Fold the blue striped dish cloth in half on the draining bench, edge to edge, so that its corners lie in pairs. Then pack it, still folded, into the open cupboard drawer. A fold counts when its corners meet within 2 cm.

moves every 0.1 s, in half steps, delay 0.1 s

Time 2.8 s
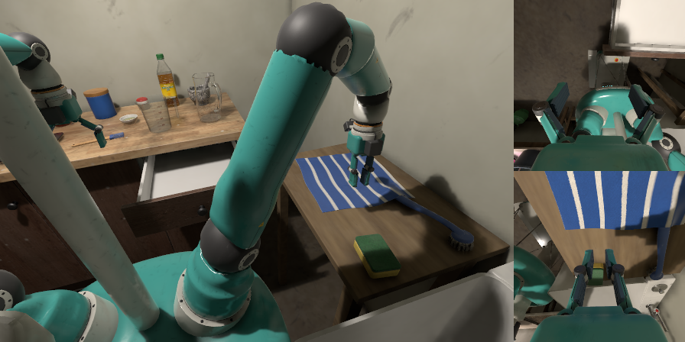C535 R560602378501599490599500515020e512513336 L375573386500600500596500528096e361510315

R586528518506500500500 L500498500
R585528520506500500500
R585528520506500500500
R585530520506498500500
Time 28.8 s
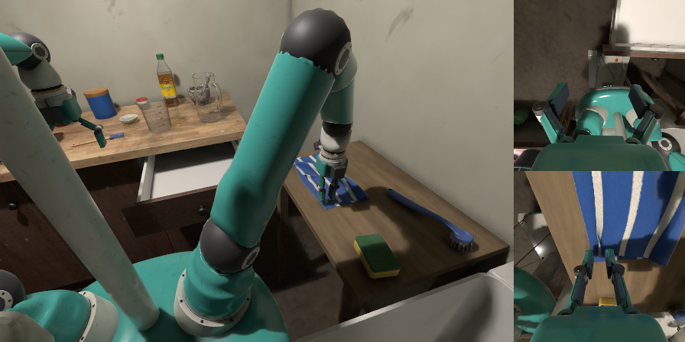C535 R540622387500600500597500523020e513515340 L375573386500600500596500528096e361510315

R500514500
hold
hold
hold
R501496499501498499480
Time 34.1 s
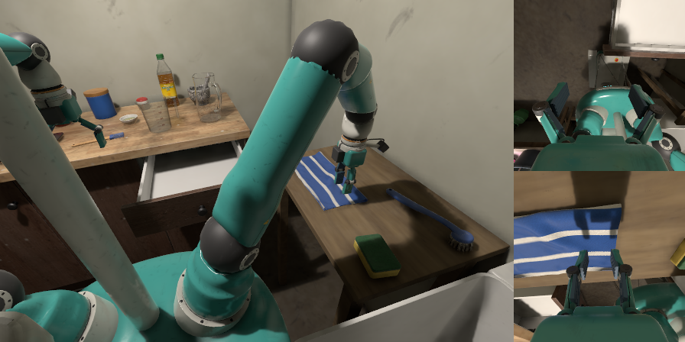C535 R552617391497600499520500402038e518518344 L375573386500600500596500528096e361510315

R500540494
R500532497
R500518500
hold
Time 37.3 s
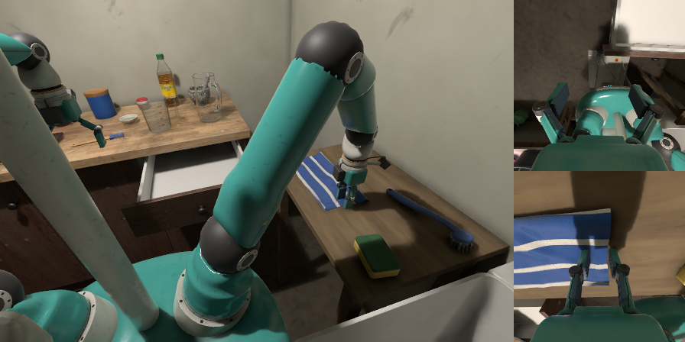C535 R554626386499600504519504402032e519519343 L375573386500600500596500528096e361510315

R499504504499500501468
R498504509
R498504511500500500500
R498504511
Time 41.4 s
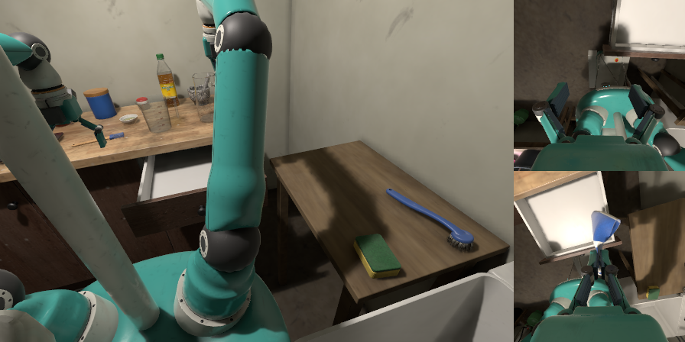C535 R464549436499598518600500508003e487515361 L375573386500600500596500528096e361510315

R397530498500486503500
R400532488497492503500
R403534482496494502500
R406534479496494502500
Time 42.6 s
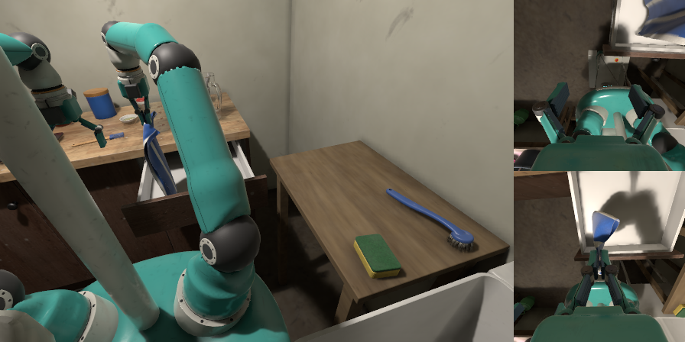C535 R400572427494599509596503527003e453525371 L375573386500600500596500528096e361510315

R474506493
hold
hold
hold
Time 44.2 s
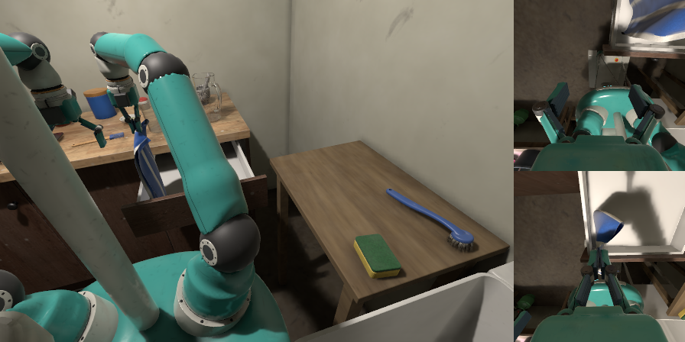C535 R394578426495600506596503528003e448529372 L375573386500600500596500528096e361510315

R563562517496500496500
R575560519
R580558522499500499500
R583558521
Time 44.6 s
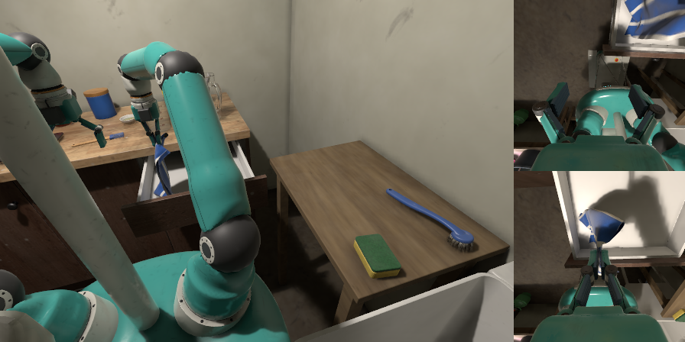C535 R406592430498600502596501528003e456528376 L375573386500600500596500528096e361510315

R583558521
R580558522
R580560522499500499500
R582560523
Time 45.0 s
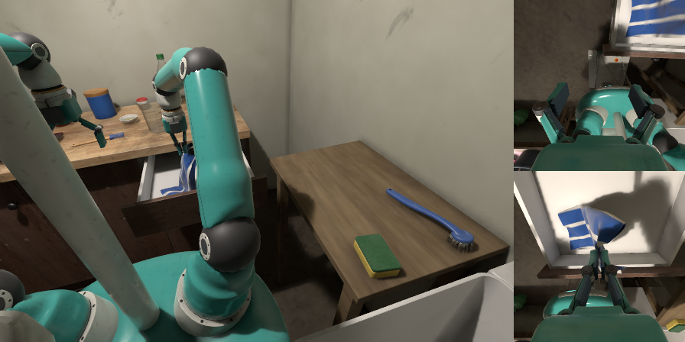C535 R424606435498600502596501528003e467528379 L375573386500600500596500528096e361510315

R583558521
R582558520500500497500
R580558522
R579560520
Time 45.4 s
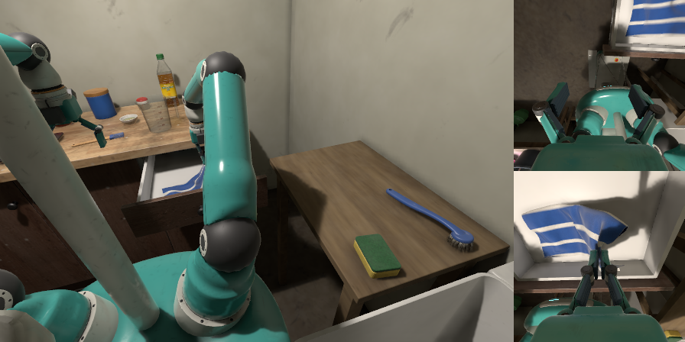C535 R442620440499600501596501527003e476532383 L375573386500600500596500528096e361510315

R572562519
R555566514
R534566507
R517564502
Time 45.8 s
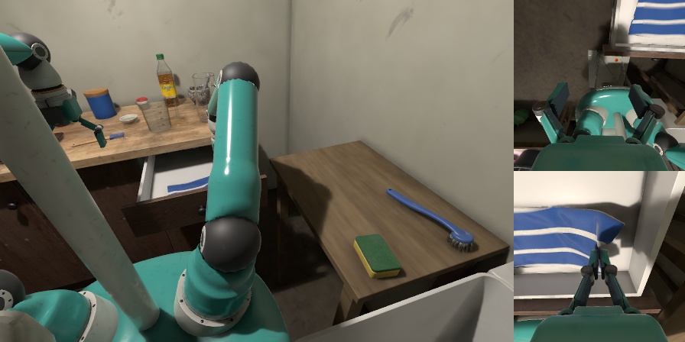C535 R457634444499600500596500528003e483538388 L375573386500600500596500528096e361510315

R513554504
R522534506500500500500
R524516506
R514504502
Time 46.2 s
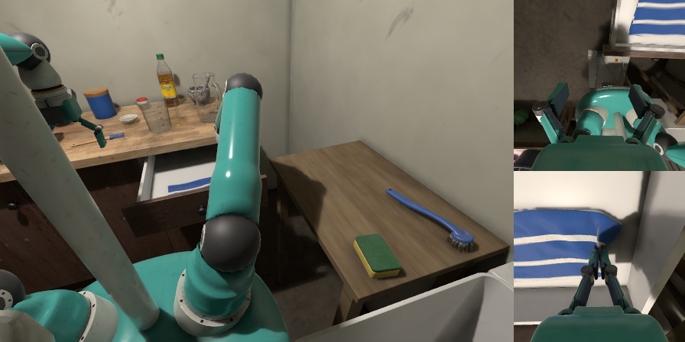C535 R461646446500600500596500528003e484544393 L375573386500600500596500528096e361510315

hold
hold
hold
R499496499500498500529
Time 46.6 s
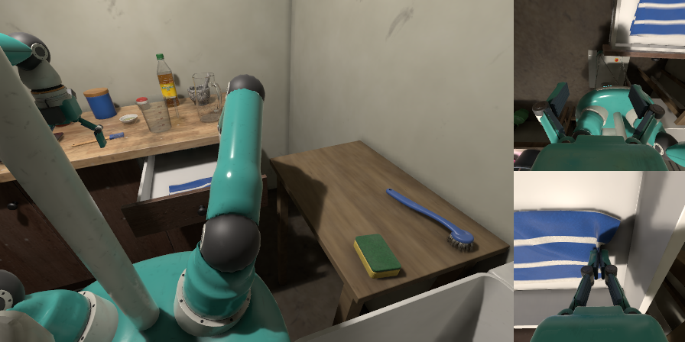C535 R463647446500600500596500527003e485545393 L375573386500600500596500528096e361510315

R499494499
R501494499500500500500
R501494499
hold
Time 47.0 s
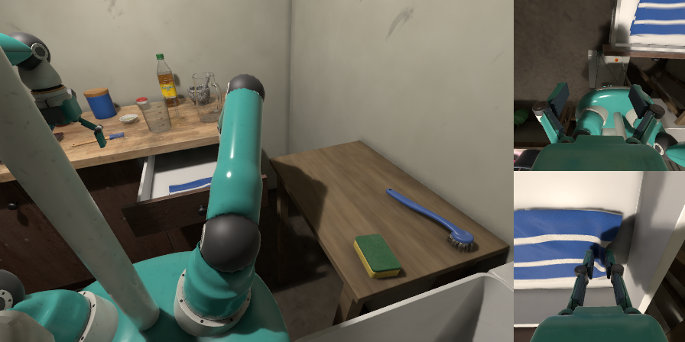C535 R463647446500600500596500528025e485545393 L375573386500600500596500528096e361510315

R500490500
R500466500
R500436500
R499412499
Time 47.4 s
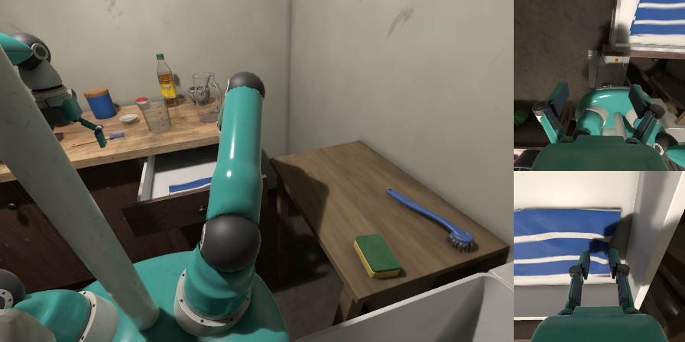C535 R463642446500600500596500528032e485543392 L375573386500600500596500528096e361510315

R496398496
R485394489499500499500
R471400482496500499500
R452412470493500499500
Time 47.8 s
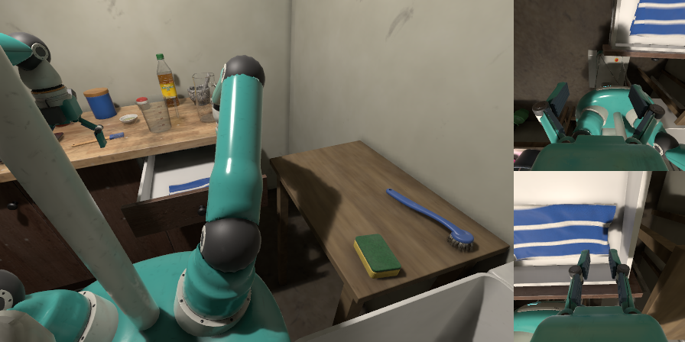C535 R461620445500600500596500528032e485534384 L375573386500600500596500528096e361510315

R437424462493500499500
R427436455491500498500
R426446454491500498500
R439458463494500497500
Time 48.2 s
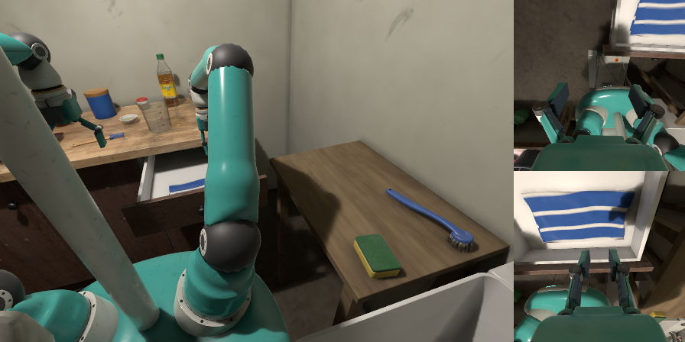C535 R446605436501600495596500528032e480527379 L375573386500600500596500528096e361510315

R456470474496500499500
R478484485
R494494495
hold
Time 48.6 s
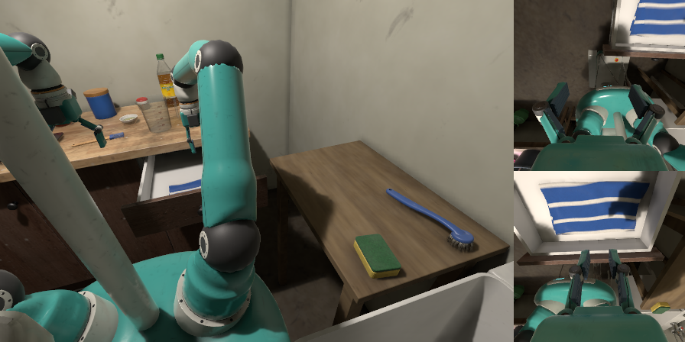C535 R439600431503600492596500528032e475525376 L375573386500600500596500528096e361510315

hold
R485510492499484501486
R471526484497464503500
R461536478497452506500
R458540475497446506500
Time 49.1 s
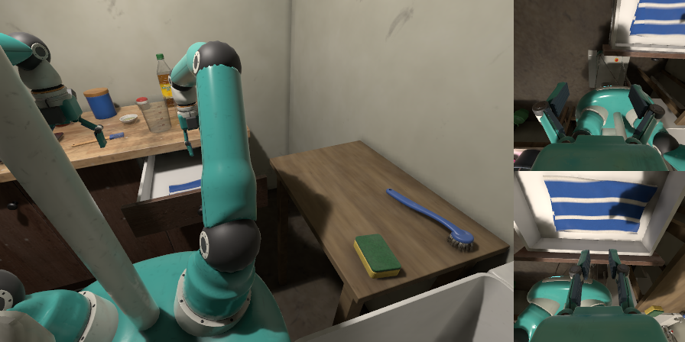C535 R436603430502600491592501540029e473526377 L375573386500600500596500528096e361510315

R456540474497442506500
R456542474496442507500
R455542475496442507500
R453542474497442506500
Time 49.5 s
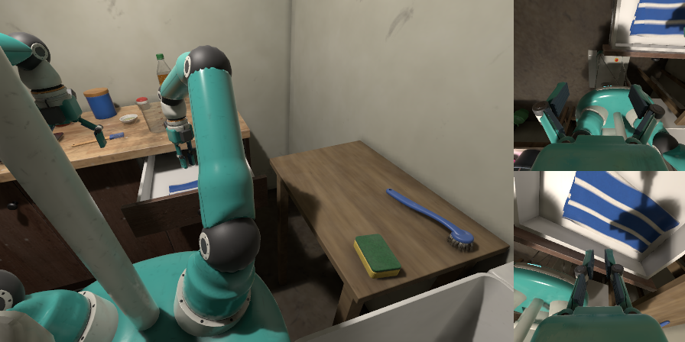C535 R426612424502599490567506574018e468528378 L375573386500600500596500528096e361510315

R455542472497442506500
R455542472497442506500
R455542475496442507500
R455542475496442507500
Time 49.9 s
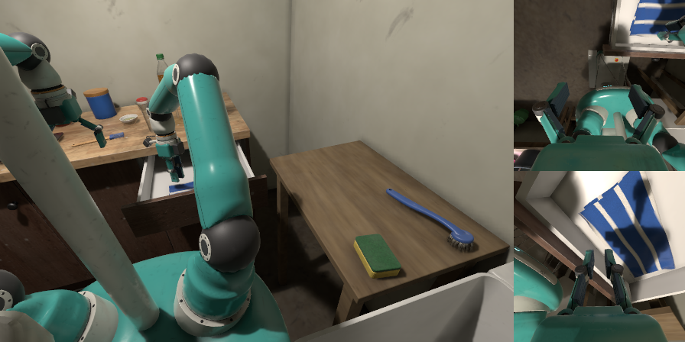C535 R416622418503599488528510595018e460531380 L375573386500600500596500528096e361510315

R455544475497444506500
R458548475497446506500
R469550477497458506500
R481552483499474504500
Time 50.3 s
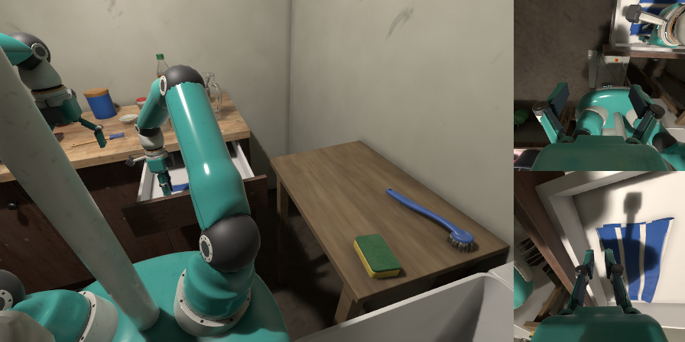C535 R406633413504599487485514598018e451537382 L375573386500600500596500528096e361510315

R492546488500486503500
R500540492
R503536494
R501532496
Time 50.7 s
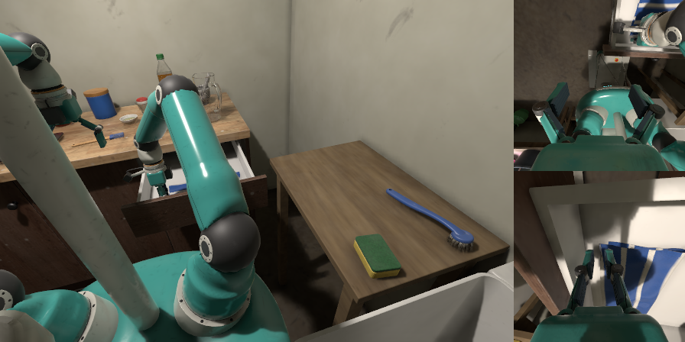C535 R404643410504599487472514595018e448542384 L375573386500600500596500528096e361510315

R500518497
hold
hold
hold
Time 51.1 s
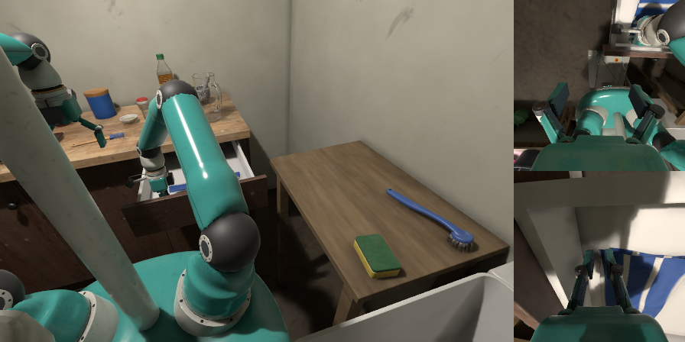C535 R404648410504599487472514595018e447544385 L375573386500600500596500528096e361510315

R500496500500500500482
hold
R499494501
hold
R500494503
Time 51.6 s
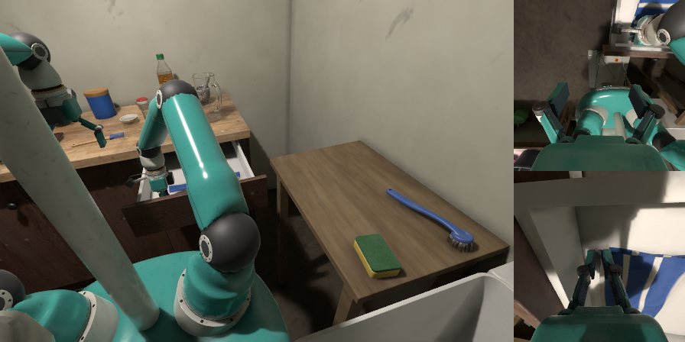C535 R404648410504599487472514595008e447544385 L375573386500600500596500528096e361510315

R499492504
R498490509
R496490510
R496500510
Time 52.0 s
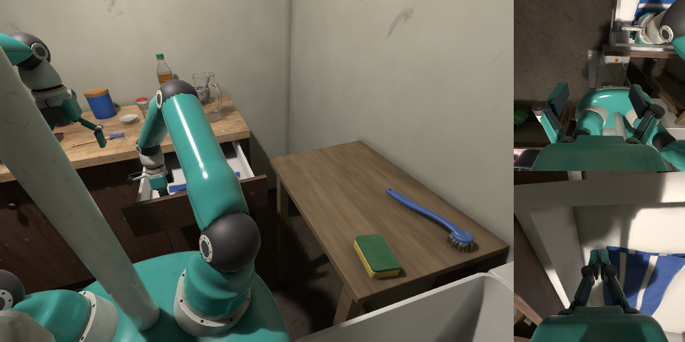C535 R403647411504599487472514595002e447544385 L375573386500600500596500528096e361510315

R496506507
R499506504
hold
R501498499
